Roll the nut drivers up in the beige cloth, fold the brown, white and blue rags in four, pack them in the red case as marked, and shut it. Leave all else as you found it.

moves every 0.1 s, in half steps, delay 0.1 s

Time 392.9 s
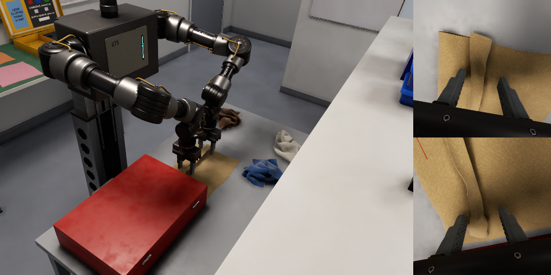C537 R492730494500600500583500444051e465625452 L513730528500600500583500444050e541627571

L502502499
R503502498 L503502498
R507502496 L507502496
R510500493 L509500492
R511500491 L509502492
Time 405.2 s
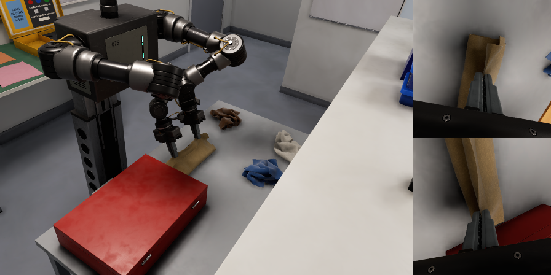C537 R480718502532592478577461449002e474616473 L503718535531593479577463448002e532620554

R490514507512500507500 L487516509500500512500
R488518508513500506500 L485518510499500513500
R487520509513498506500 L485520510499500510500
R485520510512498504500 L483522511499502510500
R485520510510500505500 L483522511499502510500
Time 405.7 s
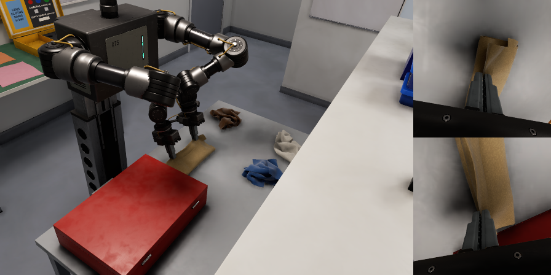C537 R477722504528595487578470446002e471620465 L500722537522595479580470448002e537625561

R485522510509500503500 L483522511499500510500
R487522509508498505500 L487522509499500510500
R487522509508498505500 L488522508501502509500
R490520507507500503500 L492520505
R493518504504500502500 L493518504501500504500
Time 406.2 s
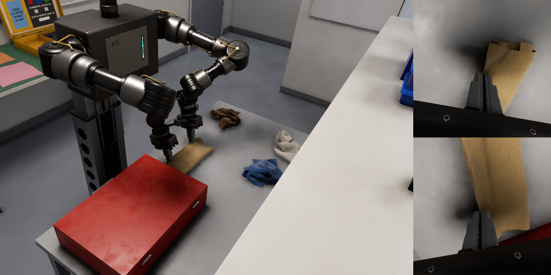C537 R474728506524597495580477445002e468626459 L496728539514597479581477447002e539632569

R496514501 L497514502
R498512501501500502500 L497512502501500502500
L498508501501500502500
L498502501
hold
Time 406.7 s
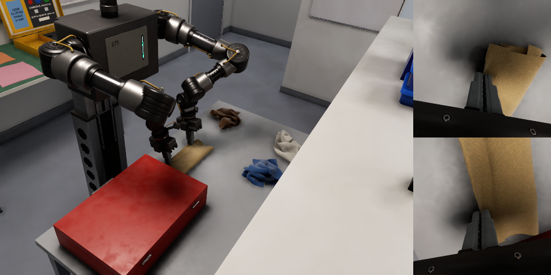C537 R473731507523597497580479444002e467630458 L495731540512597480582479447002e540636572

hold
R498500501
R498500501500500500510 L500500500500500500510
R498498501501500504508 L500498500504500502508
R497496502503500508518 L498496501506502506518
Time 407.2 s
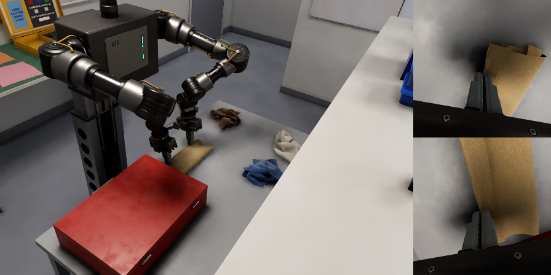C537 R473731507523597497580479444002e467630458 L495731540512597480582479447002e540636572

R497496502504500509500 L497494502507502507500
R497494502504498509520 L497494502507500507519
R498494501504498509500 L500494500509500506500
R502492499504500509530 L502494499509500506510
R505492497504500509500 L503492498507502507500
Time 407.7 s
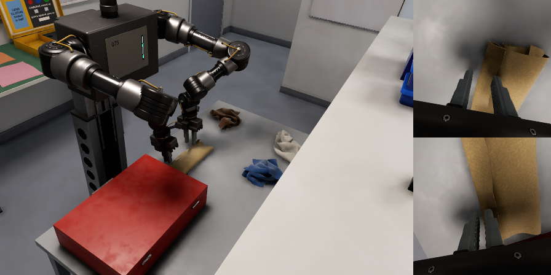C537 R472730507516599500582487444010e466629456 L495730540506599486583487445030e541633573

R507490496504500509526 L507490496507500507510
R507492496504500509500 L508490495507500507500
R507492496504500509510 L507492496507500507510e499484498
R505494497504500509500 L505494497507500507500e502482499
R502496499504500509500 L503496498506500506500
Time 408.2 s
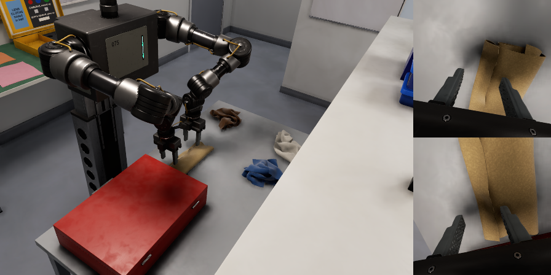C537 R474728506507600503583496444060e465626452 L496728539500600492583496444060e542629573

R500498500 L500498500505500504500
hold
hold
hold
R497506499498500501500 L497506499502500499500
R497512499495500503500 L497512499503500498500
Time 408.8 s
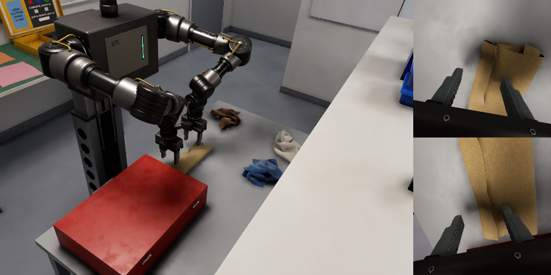C537 R474727506503600505583500444060e465625452 L497727539497600496583500444060e542627573

R497514502495500503500e510504520 L496514501503500498500
R497512502495500503500e509504518 L495512503502500496500
R495508503e506504513 L494508506
R492504505e504504509 L492504505
R490502507 L490502507
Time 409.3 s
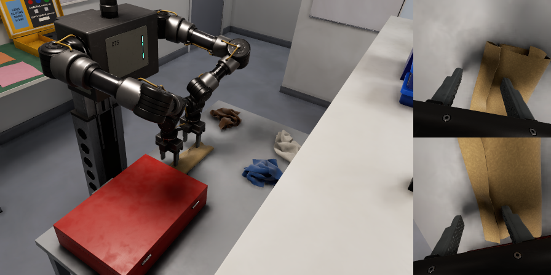C537 R473730506500600501583500444060e466627455 L496730540499600498583499444060e540630570

R488502508 L488500508
R488502508 L488500508
R487502509 L488502508
R487504506 L488504508
R487504506 L488504508
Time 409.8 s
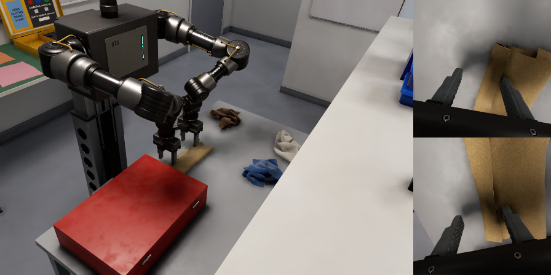C537 R471731508501600501583500444060e467628457 L493731541500600498583499444060e539631569

R490504507 L490504507
R490506507 L490504507
R490506507 L490506507
R490506507 L492506505
R492506505 L492506505
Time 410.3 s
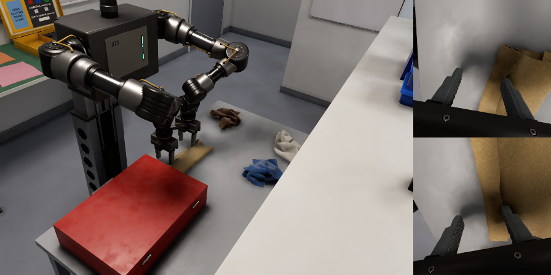C537 R468732510501600501583500444060e467630458 L490732543499600498583499444060e539633568

R492506505 L492506505
R493506504 L493508504
R493508504 L493508504
R493508504 L492506505
R493506507 L492504505
